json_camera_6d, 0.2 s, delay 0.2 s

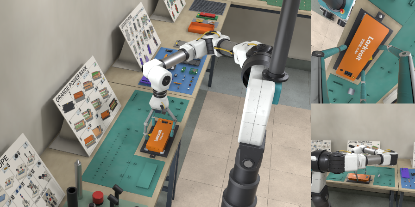R 7 131 1980, -5 83 55, -96 -18 19, 115, tips 0 -66 199, 54 32 199, -54 31 200. Base. Camera 1227, 6 -83 -55
{"arm": {"position": [0.007, 0.131, 1.980], "rotation": [-0.258, 0.525, -0.811, -0.965, -0.183, 0.189], "gripper": 0.115, "thumb": [0.000, -0.066, 0.199], "index": [0.054, 0.032, 0.199], "middle": [-0.054, 0.031, 0.200]}, "base": [0.000, 0.000, 0.000]}

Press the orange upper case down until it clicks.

{"arm": {"position": [0.006, 0.135, 1.984], "rotation": [-0.258, 0.520, -0.814, -0.964, -0.192, 0.183], "gripper": 0.089, "thumb": [0.000, -0.050, 0.199], "index": [0.042, 0.025, 0.199], "middle": [-0.044, 0.025, 0.200]}, "base": [0.000, 0.000, 0.000]}
